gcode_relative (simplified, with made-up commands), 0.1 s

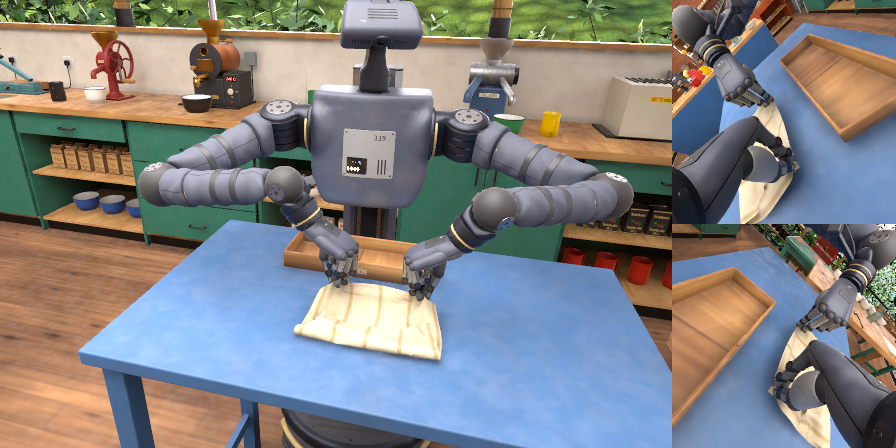R 396 -28 43, 0 0 -100, 10 100 0, 0, tips 15 36 125, 24 46 124, 7 48 126, -10 42 56, -22 42 51. L 416 138 44, 0 0 -100, 11 99 0, 0, tips 15 -38 126, 24 -47 125, 8 -49 127, -10 -41 56, -22 -41 51. Base. Camera 1195 75 533, -90 -12 -42, -15 99 2

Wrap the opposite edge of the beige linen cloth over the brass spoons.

T1 G91 G1 X6.5 Y-0.9 Z9.3 A0.0 B0.0 C0.0 S0.6
T2 G91 G1 X6.3 Y-0.7 Z9.3
